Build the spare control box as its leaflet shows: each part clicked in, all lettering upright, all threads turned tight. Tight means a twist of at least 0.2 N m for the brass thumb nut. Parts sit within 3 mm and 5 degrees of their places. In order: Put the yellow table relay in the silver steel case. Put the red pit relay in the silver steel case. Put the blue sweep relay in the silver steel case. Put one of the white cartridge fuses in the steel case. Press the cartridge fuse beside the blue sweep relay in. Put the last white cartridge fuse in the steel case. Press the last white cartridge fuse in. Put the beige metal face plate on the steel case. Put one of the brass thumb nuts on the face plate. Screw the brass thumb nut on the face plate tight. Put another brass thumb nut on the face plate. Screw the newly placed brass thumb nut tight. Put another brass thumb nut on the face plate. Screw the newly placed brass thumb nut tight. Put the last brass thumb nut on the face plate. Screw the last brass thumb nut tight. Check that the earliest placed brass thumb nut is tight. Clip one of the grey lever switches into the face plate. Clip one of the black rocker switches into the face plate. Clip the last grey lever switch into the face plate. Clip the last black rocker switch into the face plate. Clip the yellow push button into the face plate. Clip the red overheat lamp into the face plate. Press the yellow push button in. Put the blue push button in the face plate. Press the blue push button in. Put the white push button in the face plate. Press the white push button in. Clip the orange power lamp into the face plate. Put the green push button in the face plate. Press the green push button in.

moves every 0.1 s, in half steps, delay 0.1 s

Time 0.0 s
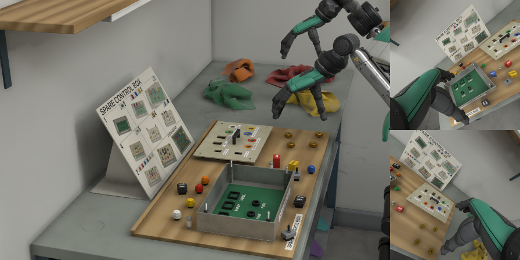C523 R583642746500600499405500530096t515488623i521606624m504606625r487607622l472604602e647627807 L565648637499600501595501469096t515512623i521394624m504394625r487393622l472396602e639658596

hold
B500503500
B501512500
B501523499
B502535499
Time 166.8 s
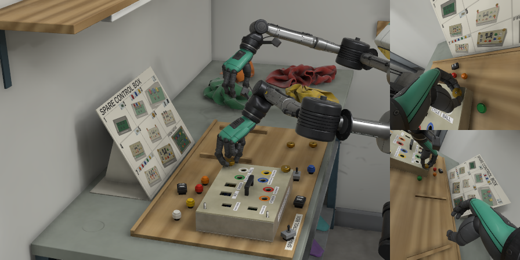C523 R533674757500600500422500437037t515521624i523572625m506573625r490540566l479539560e630649774 L521697674500600500596500529018t516469624i523436625m506436625r490460564l479461557e569638602

L504498501502598500500t501480493i498511496r500500497l501499497
L504498501502598500500t501481493r500500497
L502498502502596500500t501482494r500500497l500500498e518520446
L502496502502594500500t501483494i499511497m499510496l500500498
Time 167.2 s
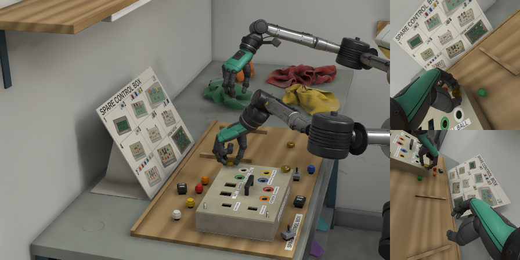C523 R533674757500600500422500437037t515521624i523572625m506573625r490540566l479539560e630649774 L521697674500600499590500457018t516469623i523436625m506436625r491460560l480460554e573641585

L502496502502592500500r500499498
L502498502502590500500
L503496504502590498500t498485495i499511496m500506497r499499498l500499499
L503496504502592498500t496487496i498510497m501504498r499499499
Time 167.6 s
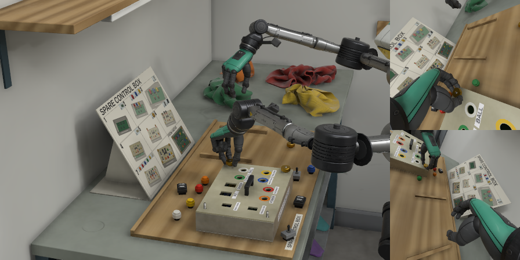C523 R533674757500600500422500437037t515521624i523572625m506573625r490540566l479539560e630649774 L521697674500600499544500410016t519468623i524436625m505439624r491459558l479460552e574647580

L503496504502588500500t494488496i498509497e478526545
L505496503502580500500t493488496i499508498m501503499r500498499l500499499
L507496503502556498500
L507496503500526498500t492488496i499509497
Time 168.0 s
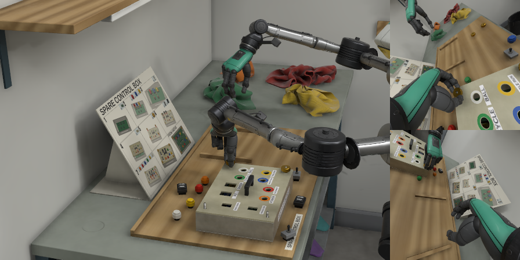C523 R533674757500600500422500437037t515521624i523572625m506573625r490540566l479539560e630649774 L521697674500600500485500401017t520469624i524437625m505438624r490458556l478459551e571653588

Lt492487496i499506498
hold
Lt493488496i499504499
Lt496494498i500502499m500502499
Lt501500500i501500500m500499500
Lt500501500i500499500
Lt499501500i500498500m500498500
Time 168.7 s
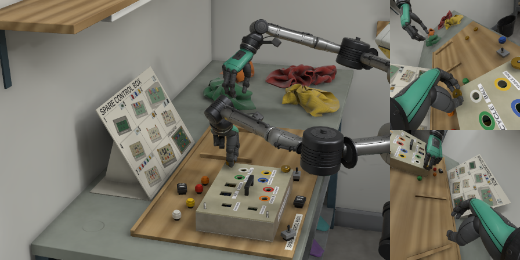C523 R533674757500600500422500437037t515521624i523572625m506573625r490540566l479539560e630649774 L521697674500600500479500402019t520471624i524438625m505437625r490457556l478459551e570654590

Lt499502500i499498500m500498500
Lt499503500i500497500m500497500
Lt497508500i500492500m500492500r500501504l501502502
Lt497507500l500502505
Lt497504500i500494500r500503504l500501504
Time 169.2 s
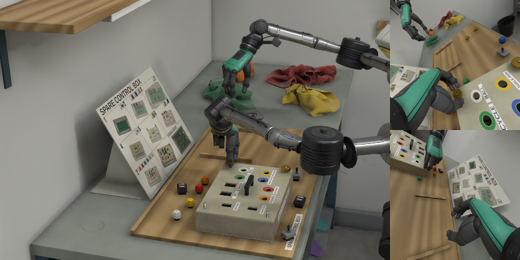C523 R533674757500600500422500437037t515521624i523572625m506573625r490540566l479539560e630649774 L521696674500600500479500402031t518477624i524431625m506431625r490458558l479460552e570653591

Lr500501505l500501503
Lm501499500r500501505l500500502
Lt499500500r500500504
L502500500500484500500l501500502
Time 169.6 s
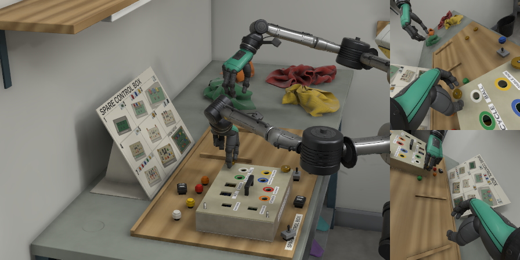C523 R533674757500600500422500437037t515521624i523572625m506573625r490540566l479539560e630649774 L521696674500600500479500402037t516479624i524427625m506428625r490460564l478461556e570653591

L502498500500460500500r500500501
L502496498500436500500l500500502e517478454
L502496500500418500500l500500502
L502498500500414500500
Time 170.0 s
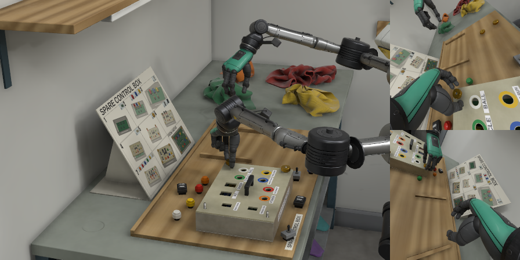C523 R533674757500600500422500437037t515521624i523572625m506573625r490540566l479539560e630649774 L521696674500600499515499401037t515479624i524427625m506427625r490460566l479461559e572651585

L502498502500420500500e515462481
L502498502500440500500
L502498502500470502500
hold
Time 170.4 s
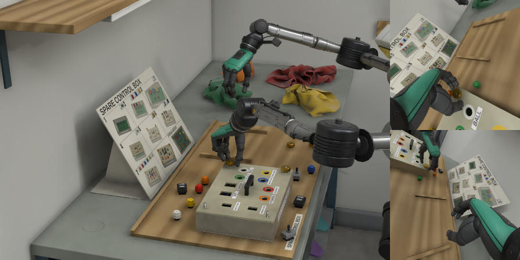C523 R533673757500600500422500437037t515521624i523572625m506573625r490540566l479539560e630649774 L521696674500600500561500421037t515479624i524427625m506427625r490460566l479461560e575644580

hold
hold
L500500498t500496500i500504500m500504500
Lt500490500i500509500m500510500
L500500498t500489500i500511500m500511500
